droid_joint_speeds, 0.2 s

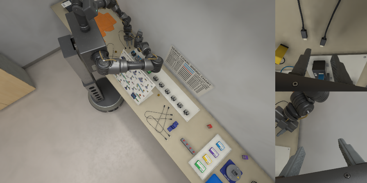R joints 81 19 -108 112 -7 -33 15, 511 102 1148, 41 78 -47, 45 27 85, 72. L joints 66 35 -116 81 -35 3 -142, 474 228 845, -3 -35 -93, 99 -10 0, 44. Torso joints 930. Base. Camera 32 -768 2284, 19 27 -94, 91 -41 6

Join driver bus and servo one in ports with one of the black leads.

[0.00, -0.01, 0.00, 0.00, 0.00, -0.01, 0.00, 0.34, -0.14, -0.14, -0.02, -0.25, 0.10, 0.08, -0.12, 0.73, 0.000, 0.000, 0.000, 0.00]
